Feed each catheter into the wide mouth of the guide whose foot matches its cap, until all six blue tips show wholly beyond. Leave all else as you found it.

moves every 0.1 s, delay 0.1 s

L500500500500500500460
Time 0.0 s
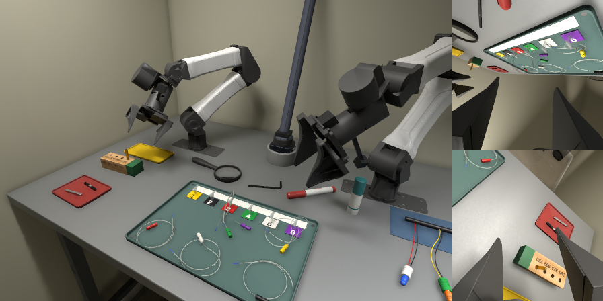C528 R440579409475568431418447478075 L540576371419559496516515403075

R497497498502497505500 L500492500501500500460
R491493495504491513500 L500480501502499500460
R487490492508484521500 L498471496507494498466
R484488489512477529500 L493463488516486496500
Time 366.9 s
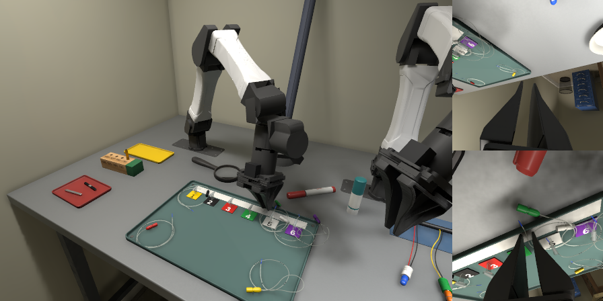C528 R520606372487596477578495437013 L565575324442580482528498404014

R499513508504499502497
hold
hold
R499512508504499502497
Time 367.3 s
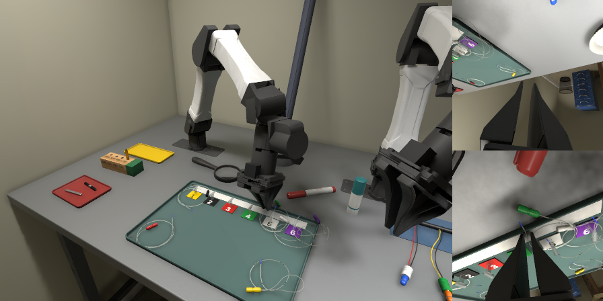C528 R520606372487596477578496437010 L565575324442580482528498404014

hold
R499512508504499502497
hold
hold
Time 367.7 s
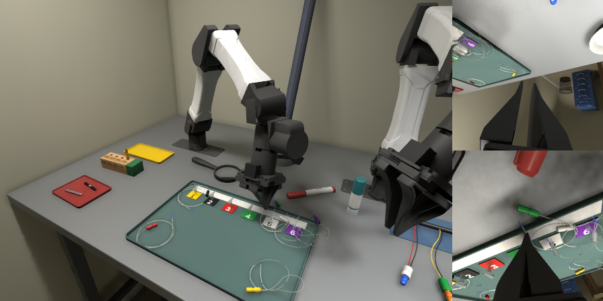C528 R520606372487596477578496437000 L565575324442580482528498404014

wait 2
R498493501500497503500
R495478492496495505500
R488482478492492510500
R481490463490490515500
R475496456489489518500
R470503457491489519500
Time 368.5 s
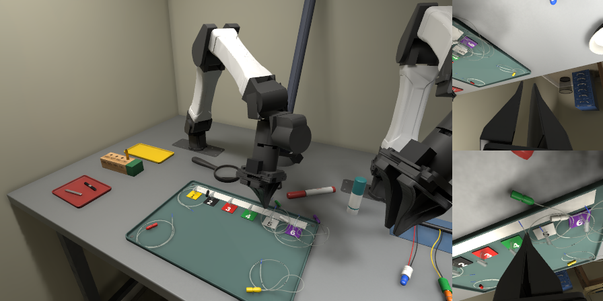C528 R518602368483594471581496441000 L565575324442580482528498404014

R468509460495491514500
R469509464498493508500
R469508471500495504500
R471508478500496502500
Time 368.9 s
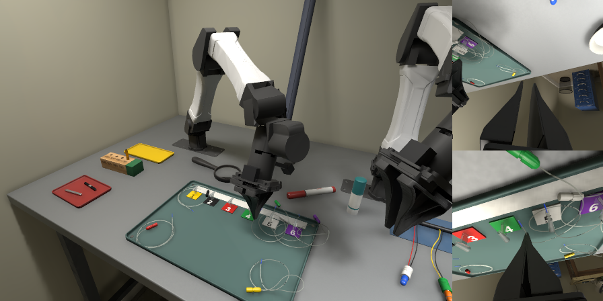C528 R510604360475591467585504447000 L565575324442580482528498404014

R477498486498497500500
R487488490495497499500
R494485494
R499485497495497498500
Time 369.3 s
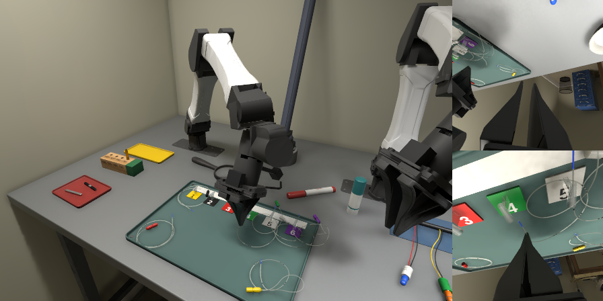C528 R503604356474590466585505447000 L565575324442580482528498404014

hold
hold
hold
hold
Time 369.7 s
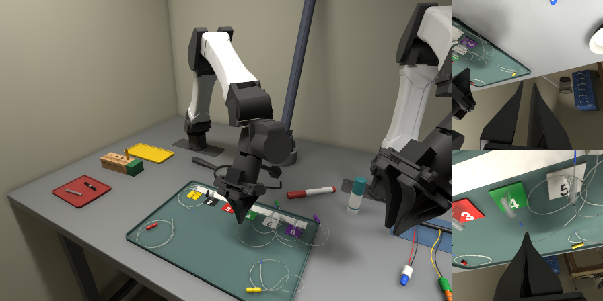C528 R503602356474590465585504448000 L565575324442580482528498404014

R498492502498499499500
R497493506499500500500
R499493508499499500500
R503491508499498500500
R504490506
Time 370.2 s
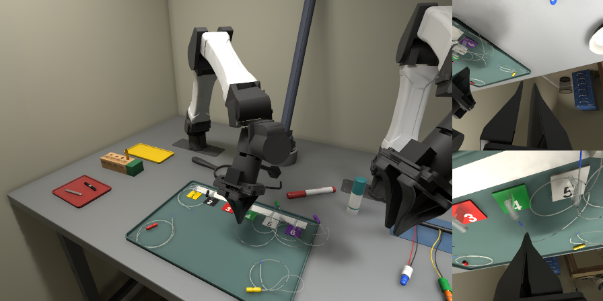C528 R503603357474590466585505448000 L565575324442580482528498404014

hold
hold
hold
hold
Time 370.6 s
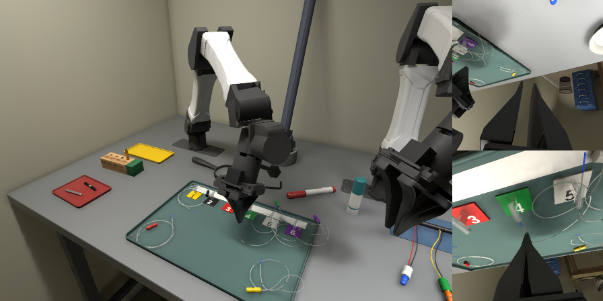C528 R503603358474590466586506449000 L565575324442580482528498404014

R502489504
R504489506498498500500
R505489507
R505490509
R505490510499497500500
R505490511
